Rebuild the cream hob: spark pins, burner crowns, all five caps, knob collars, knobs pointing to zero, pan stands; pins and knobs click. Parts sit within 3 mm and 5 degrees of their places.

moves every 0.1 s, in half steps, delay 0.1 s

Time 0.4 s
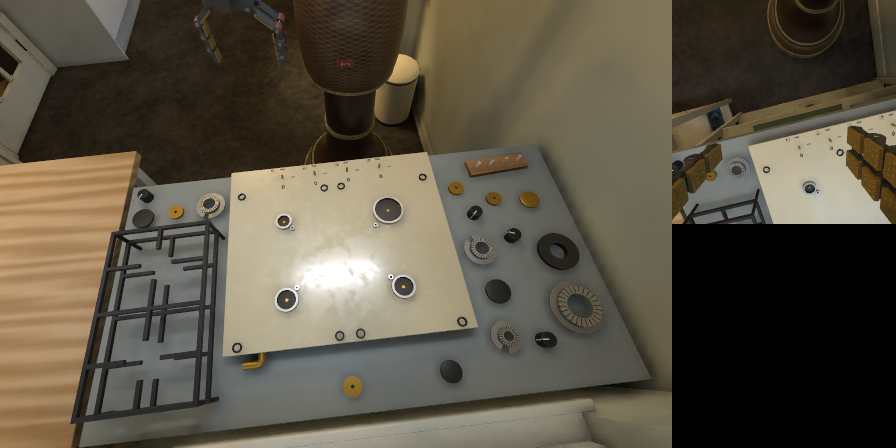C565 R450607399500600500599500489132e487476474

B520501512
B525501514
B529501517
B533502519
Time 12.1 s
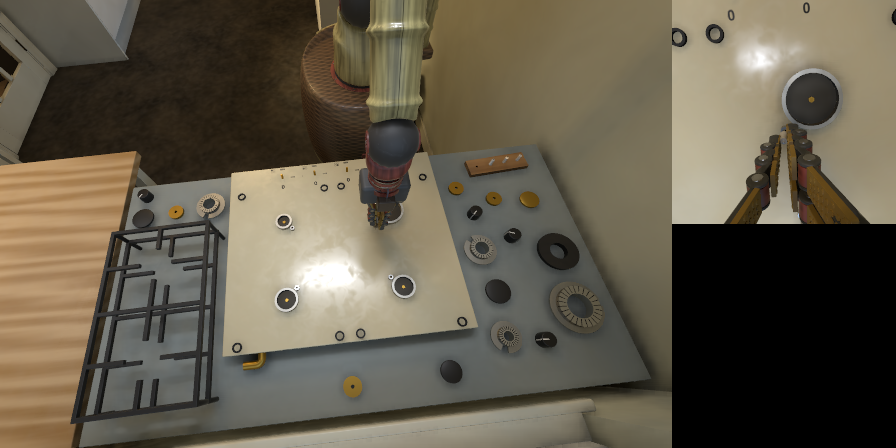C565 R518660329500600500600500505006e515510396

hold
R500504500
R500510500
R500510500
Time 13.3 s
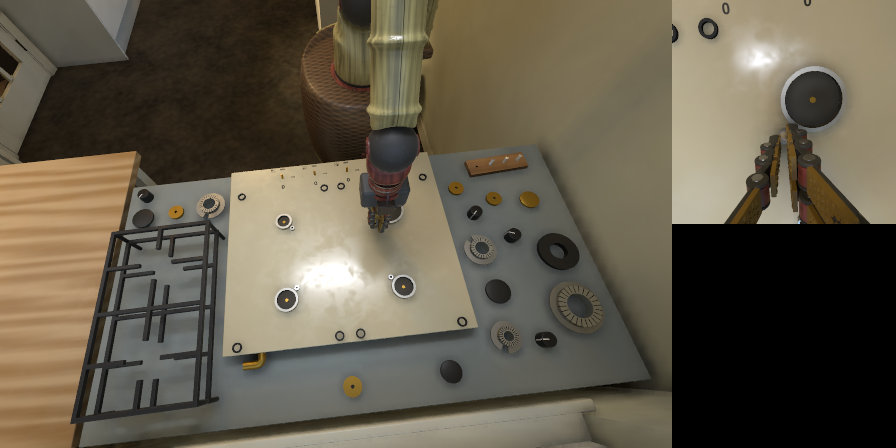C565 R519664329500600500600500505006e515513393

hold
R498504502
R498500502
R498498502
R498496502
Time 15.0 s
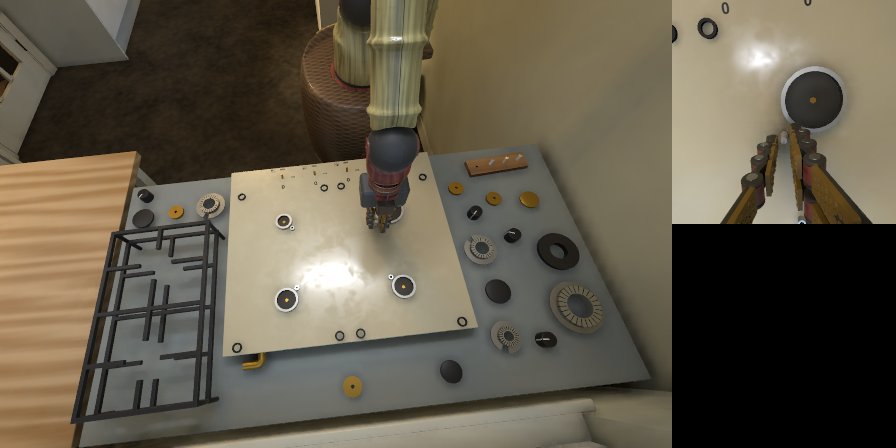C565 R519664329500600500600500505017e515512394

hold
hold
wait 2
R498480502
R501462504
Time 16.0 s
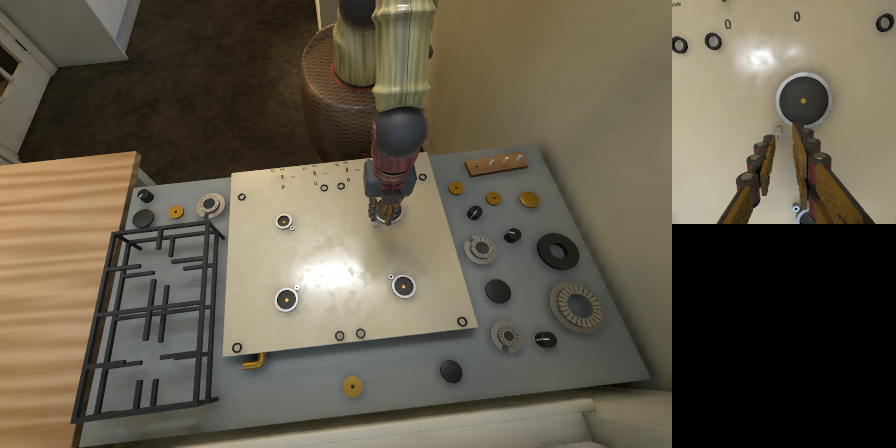C565 R520656330500600500600500504020e516507401

R596508558502528500500
R596512558500530500500
R594512559500530498500
R594512562502530498500
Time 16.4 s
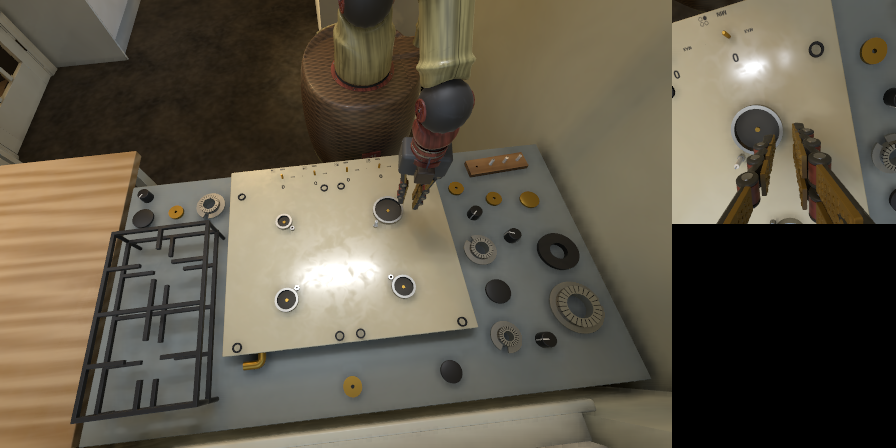C565 R540654342499600499599501486020e523506407

R594512562502530498500
R594512560502528498500
R594512560499528496500
R594514560499530496500
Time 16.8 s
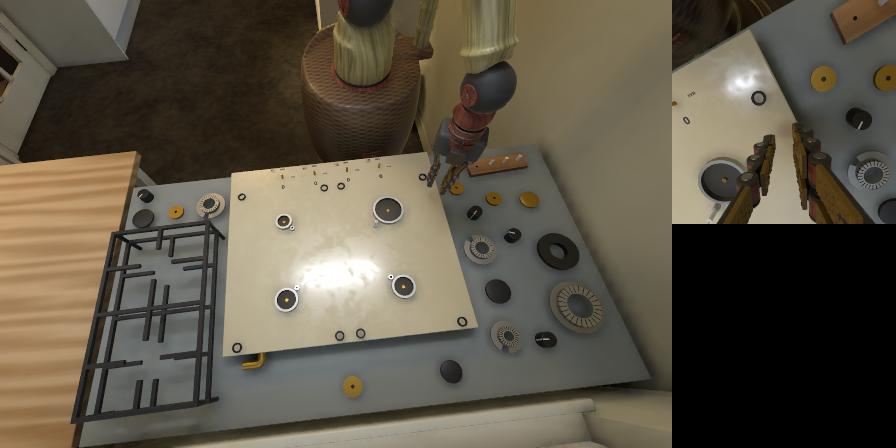C565 R560657354498600500594501466020e530506411

R594514560501530496500
R596512558502530498500
R596512558502530498500
R594514559502530498500
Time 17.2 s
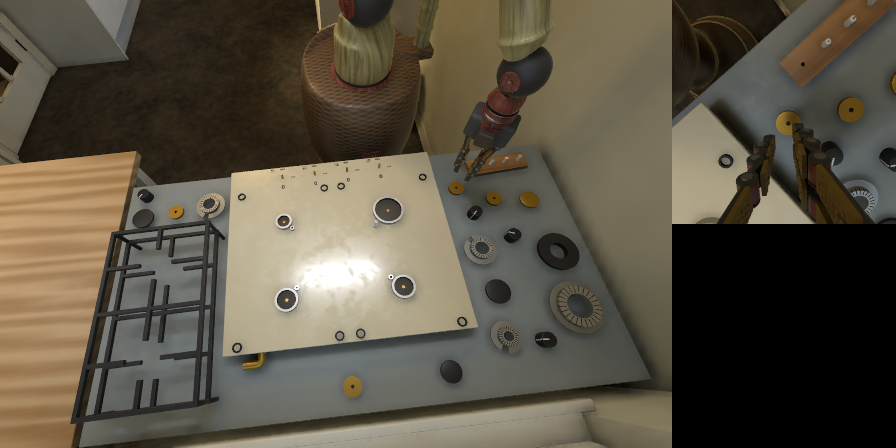C565 R579660366499600499585501447020e539507414

R589516557501526496500
R583516554501522496500
R565514543502514498500
R544510529
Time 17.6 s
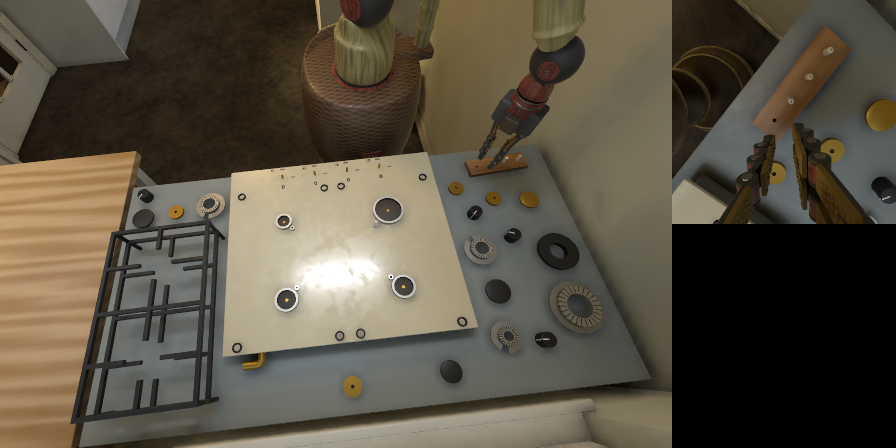C565 R598664377499600499574500432020e549510416

R521506515
hold
hold
R498496502500500498500
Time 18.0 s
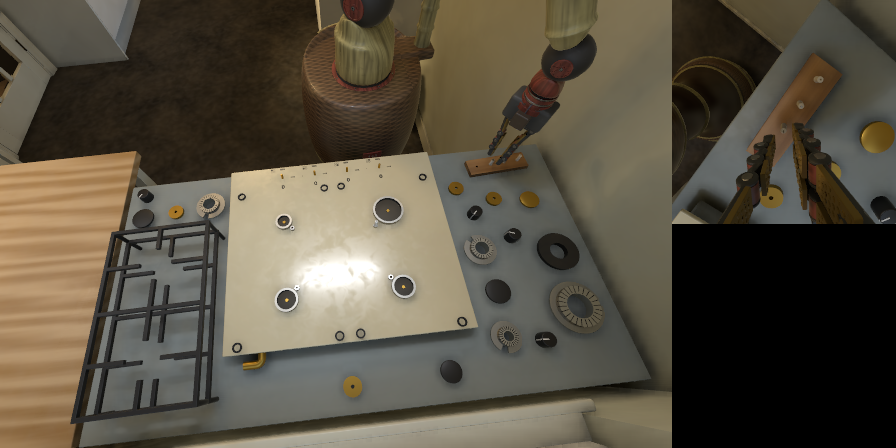C565 R604666381499600500572501430020e553512416

hold
R498498502
R496508503
R496518503
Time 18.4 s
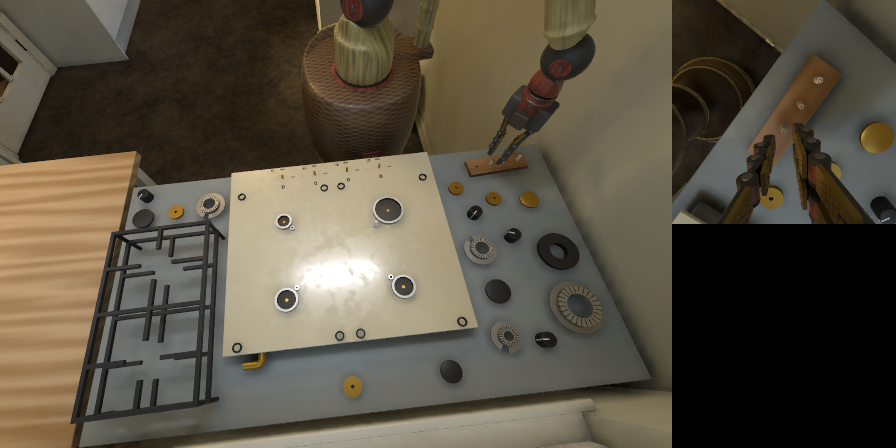C565 R604666381500600500572500430020e553512416

R496528503
R496530503500500500480
R496528503
R498518500
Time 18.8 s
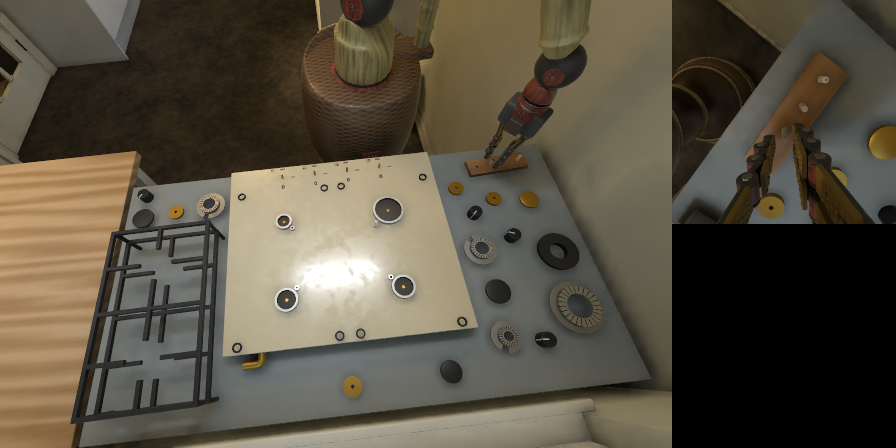C565 R604671381499600500572501430020e556515414

R498508500
hold
R498498502
hold
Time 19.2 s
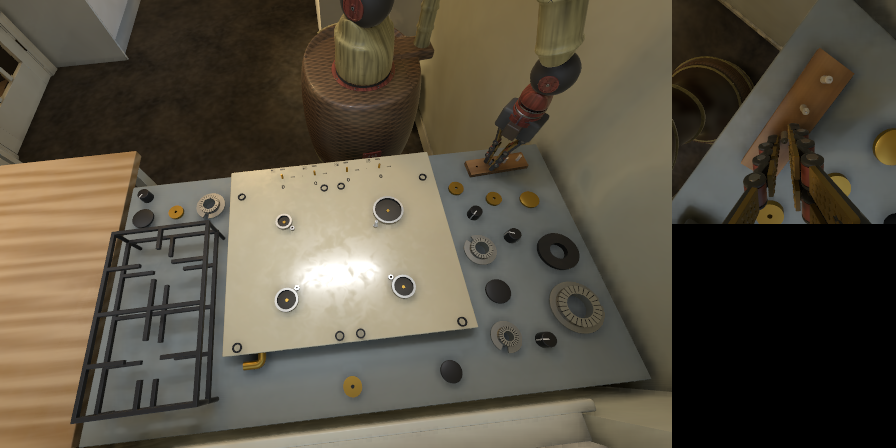C565 R604674381500600500572500430007e558517413

hold
hold
R498482500
R493468497
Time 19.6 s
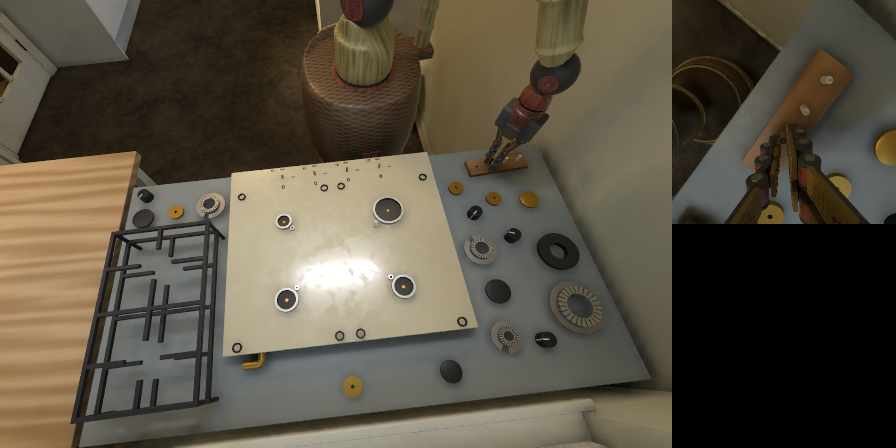C565 R604674381500600500572500430006e558517413

R478456480
R456454459500496500500
R438460436500488500500
R425470422500480500500
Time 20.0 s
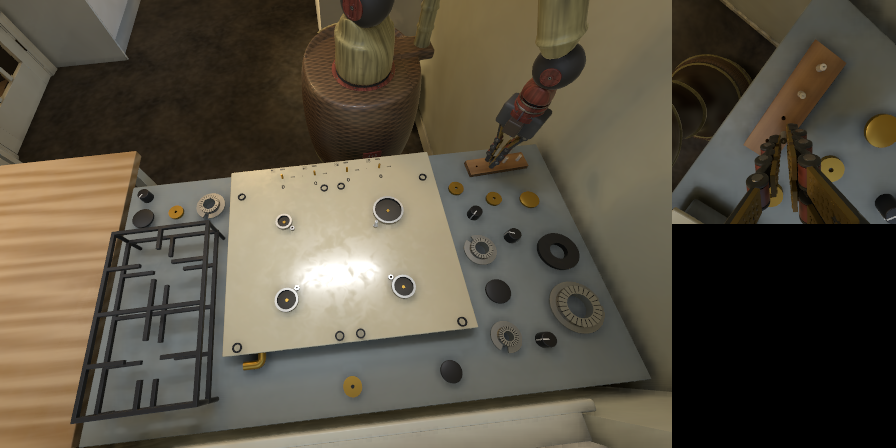C565 R601668379500600500572500431006e552512414

R422478416498474502500
R422478416498472502500
R423480418498472502500
R420480417498472502500
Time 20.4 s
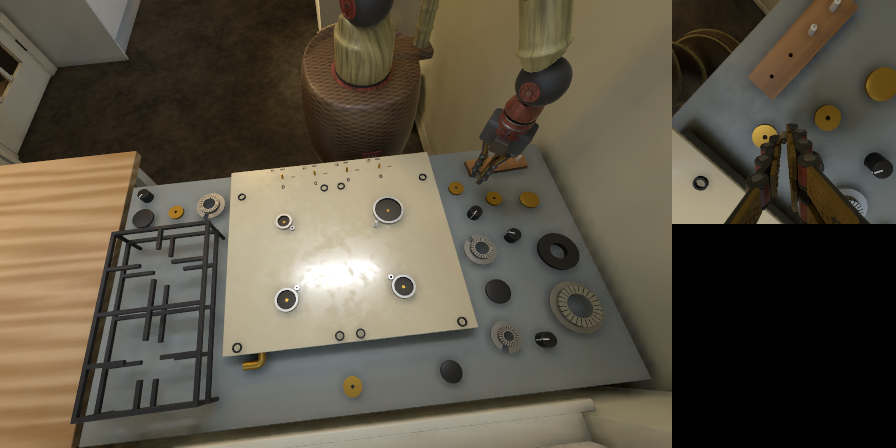C565 R585662360501600501583500444006e543510409

R418482417498472502500
R418484417498470502500
R420488415498470502500
R420490415498472502500
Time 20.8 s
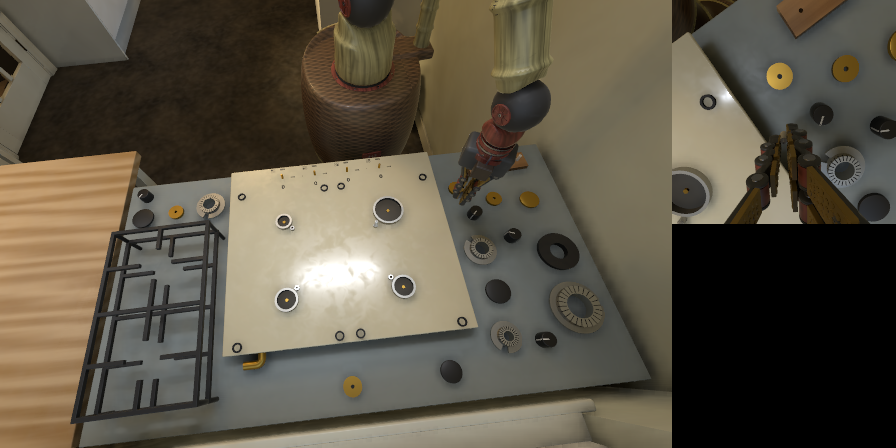C565 R571659345501600501591500459006e536510402

R420492415498472500500
R418492417498472500500
R418492417496470503500
R420492415496470503500
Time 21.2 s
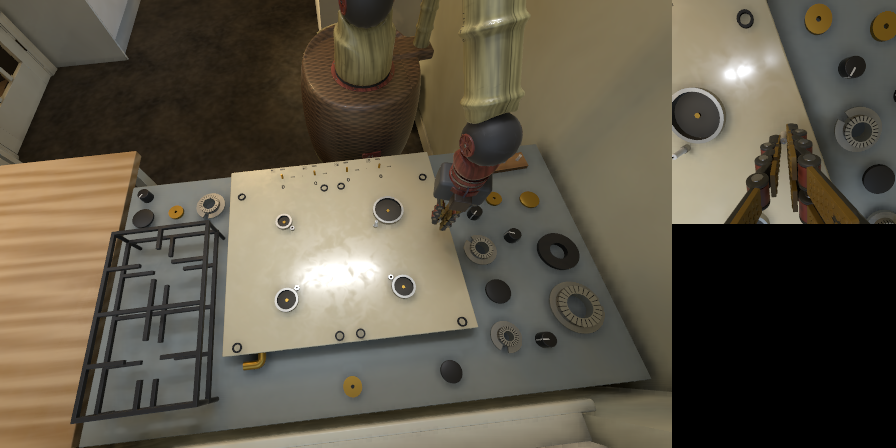C565 R553657326501600501598499481006e529512393

R420494415498472502500
R420494415498474502500
R423500418498478502500
R428504427498482500500
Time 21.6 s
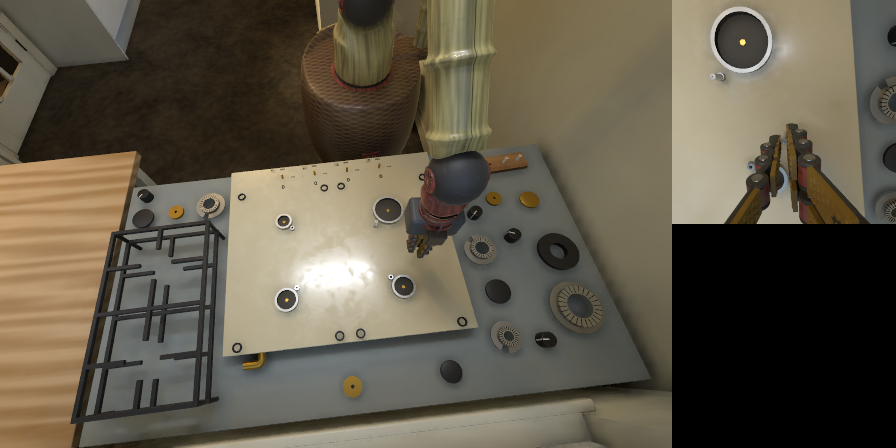C565 R537656308501600500600499500006e523516384

R448514446498490500500
R468518469
R488514488498498502500
R498504498
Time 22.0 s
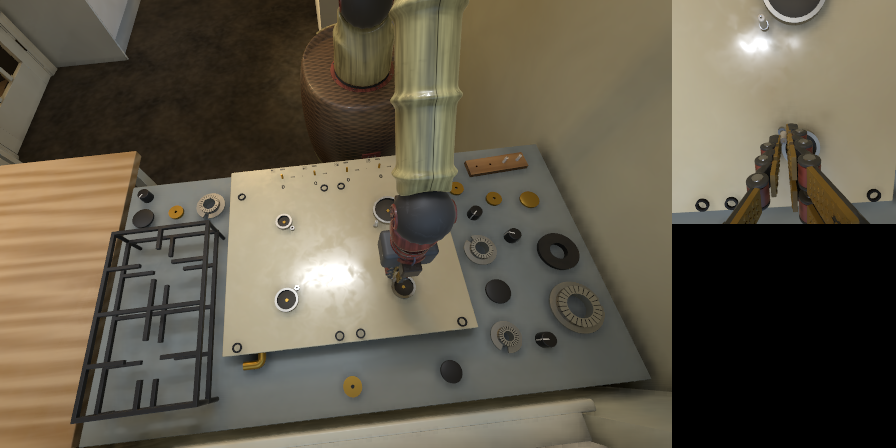C565 R526658297501600500600499508006e519521376

hold
hold
hold
hold
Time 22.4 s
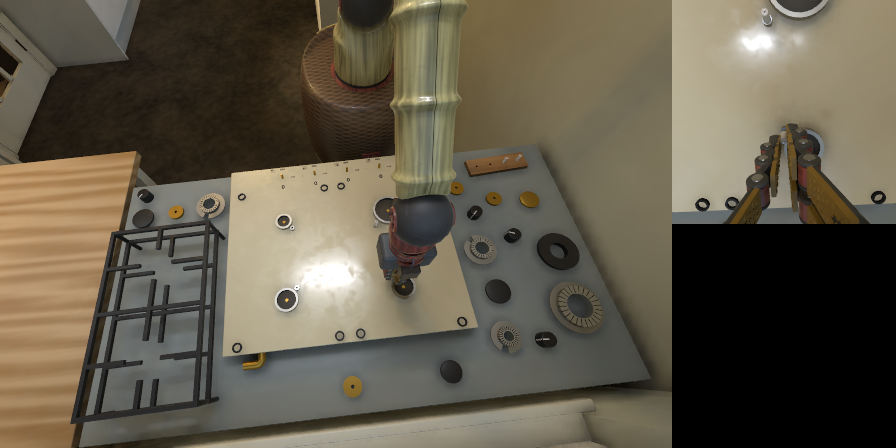C565 R526660296500600500600500509006e519522375

hold
R500498500
hold
hold
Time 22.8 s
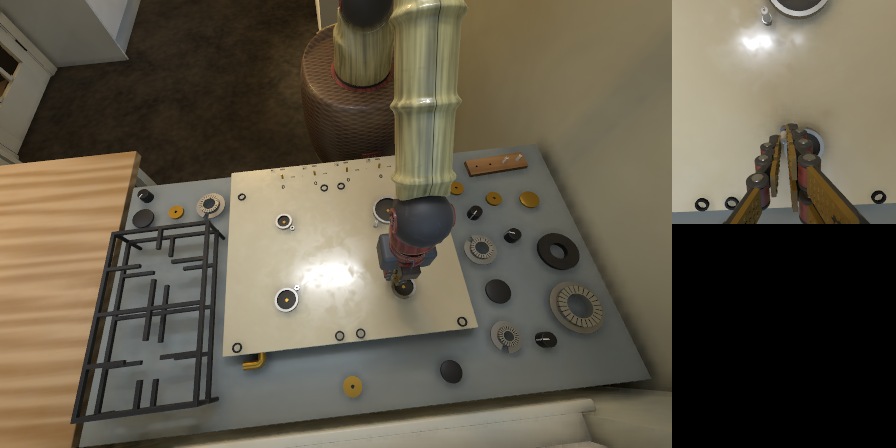C565 R526660295500600500600500509006e519522375

hold
R498502502
R499508504
R499508504
R498506502
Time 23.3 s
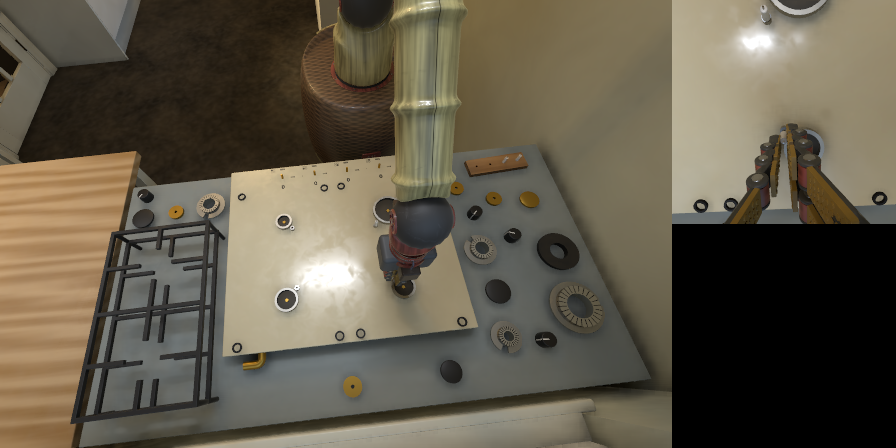C565 R526661296500600500600500509006e519523374

R498504500
R498504502
R498506502
R498510502
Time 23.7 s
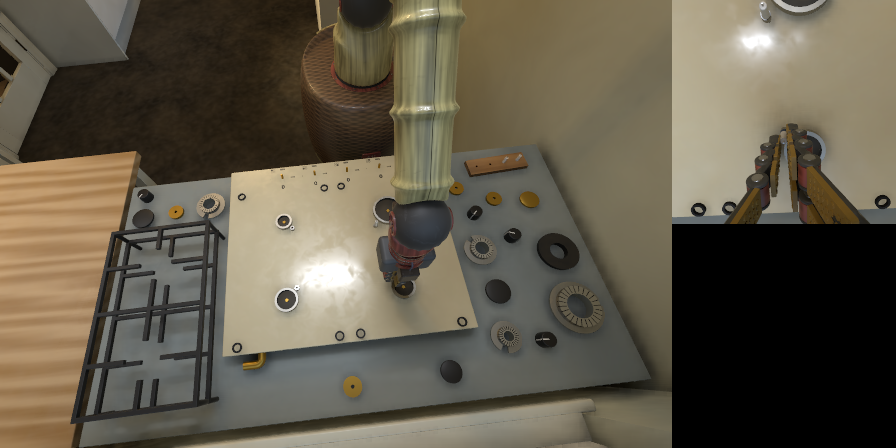C565 R526663295500600500600500509006e519523374

R498514502
R499516504
hold
hold
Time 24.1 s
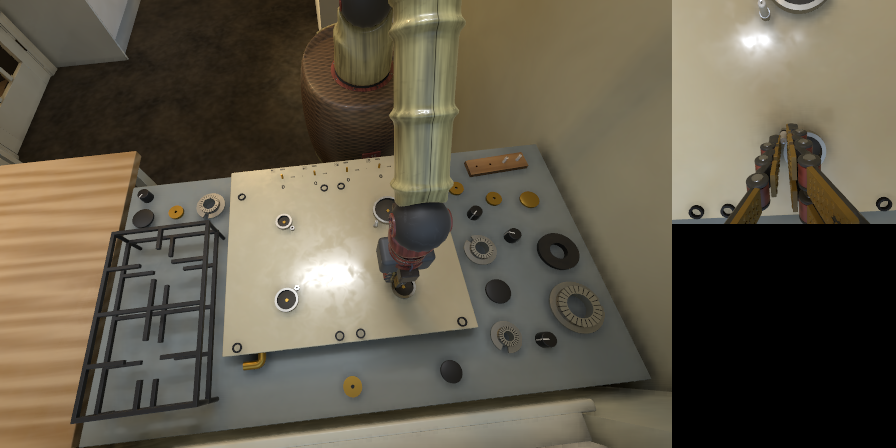C565 R526664295500600500600500509006e519524373

R497504505
R496502503
R496498503
R498494502
hold
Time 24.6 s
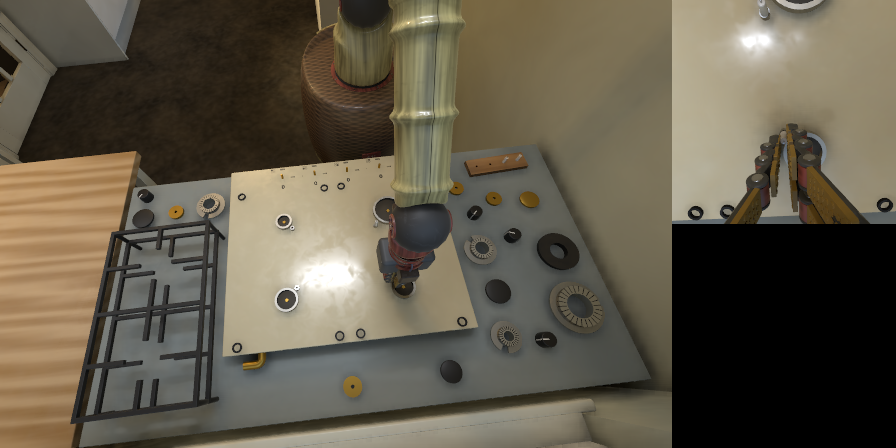C565 R526664295500600500600500509006e519524373

hold
R496494503500500500514
hold
hold
hold
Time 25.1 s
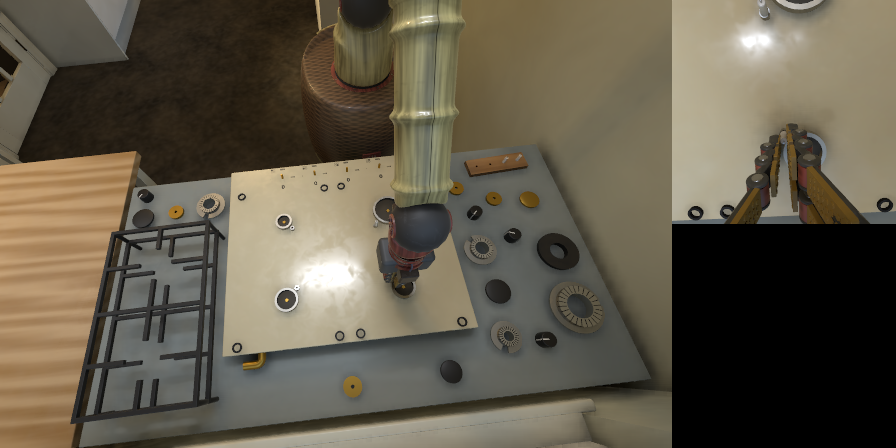C565 R526664295500600500600500509006e519524373

hold
hold
R500498502
hold
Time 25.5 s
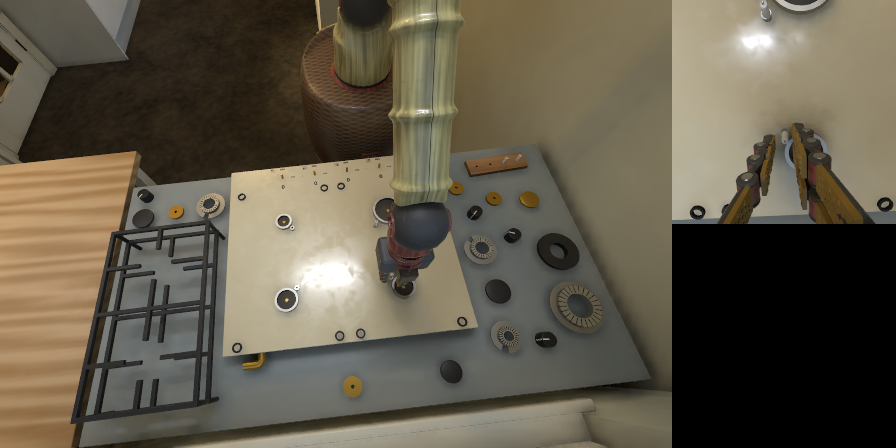C565 R525664296500600500600500509020e519524373

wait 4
R498496502
hold
hold
R498480502
R501462504
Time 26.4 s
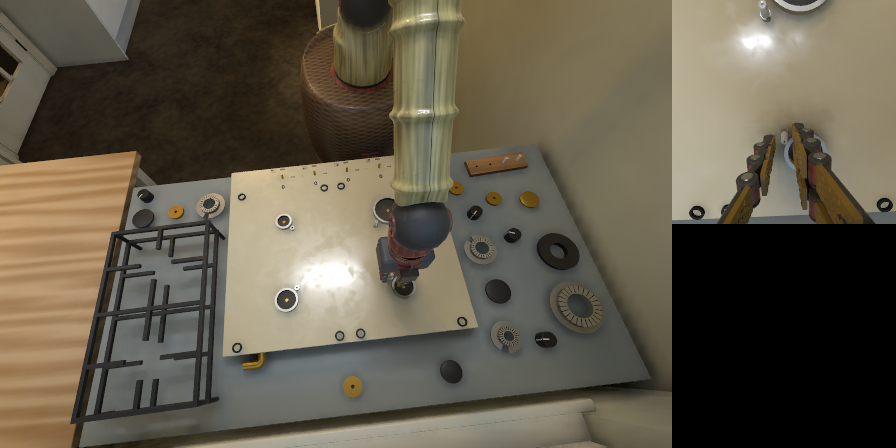C565 R526664296500600500600500509020e519524373

R513444514
R530442529500498500500
R553458549500494500500
R573484566500490500500
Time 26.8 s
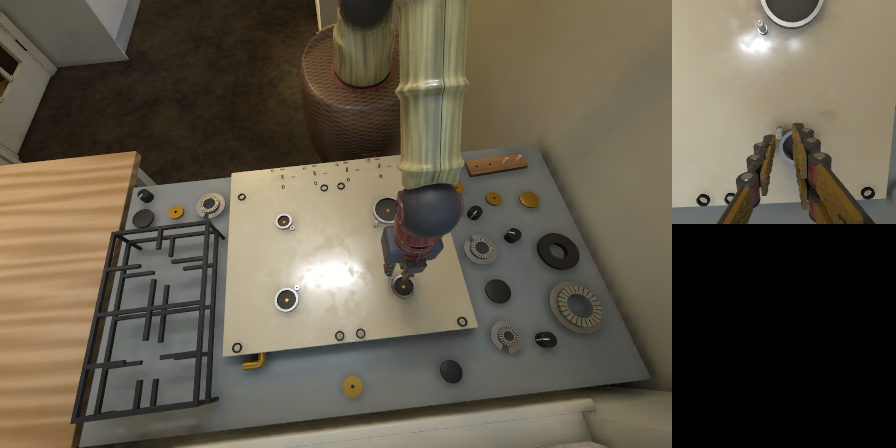C565 R528655298500600500600500509020e520518379

R583504577502488500500
R585508576502486500500
R582508573500486498500
R580506575500484498500
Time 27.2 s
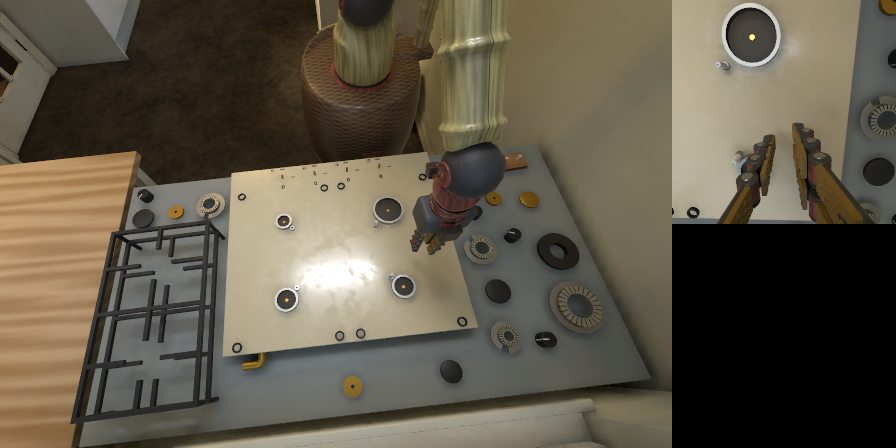C565 R544654312499600500598501517020e526514388

R580506575502484498500
R580506575502486498500
R580508573502486498500
R580508575502486500500
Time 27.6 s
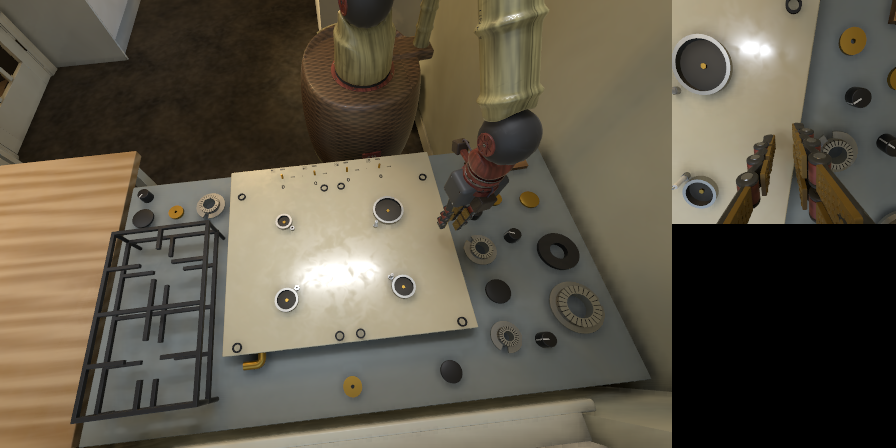C565 R562656327500600499596501528020e533512395

R582508575502484500500
R582506575500484498500
R580506575500486498500
R580506575502486498500
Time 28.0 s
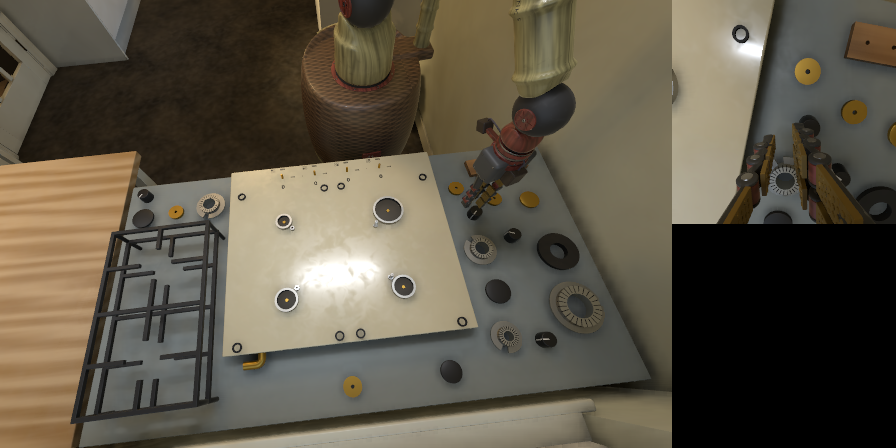C565 R579658343499600499593501538020e541511402

R580508575502486498500
R582508575502486498500
R582508575502486498500
R580508575502484498500
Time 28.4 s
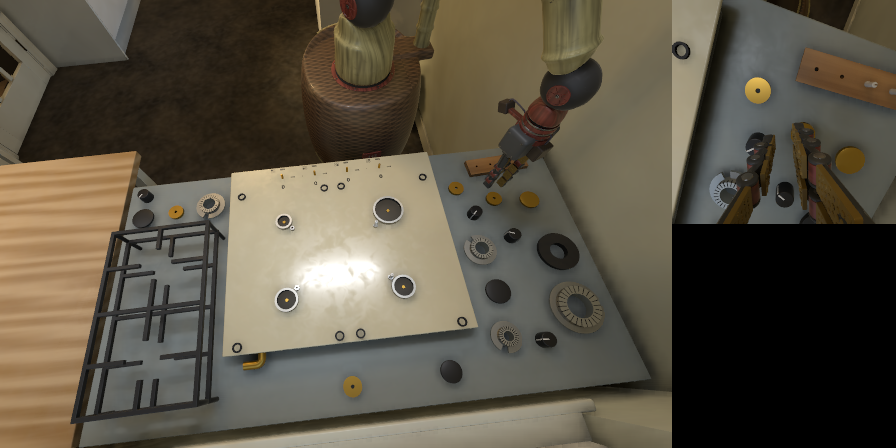C565 R596660358499600499588501547020e548512407

R580510575502484498500
R580508573502486498500
R580510571502488498500
R570512565502492498500
